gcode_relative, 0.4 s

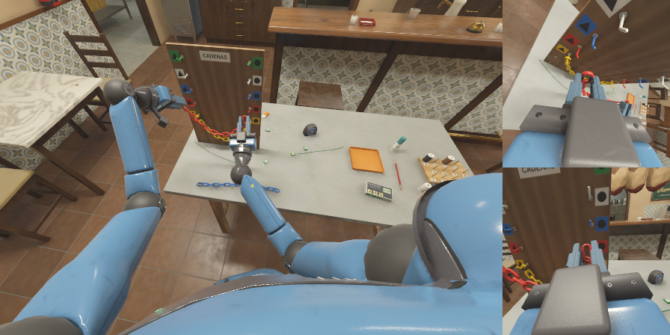R 664 -116 292, 94 -25 25, -29 -95 12, 20. L 752 114 345, 59 -51 -63, -20 -84 51, 20. Base. Camera 100 -16 782, 56 -13 -82, -22 -98 0

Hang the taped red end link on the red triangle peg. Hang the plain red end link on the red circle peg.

T1 G91 G1 X37.1 Y-20.0 Z2.6 A-0.4 B0.5 C0.0 S0.4
T2 G91 G1 X37.5 Y-18.7 Z-57.9 A0.0 B0.2 C0.3 S0.0
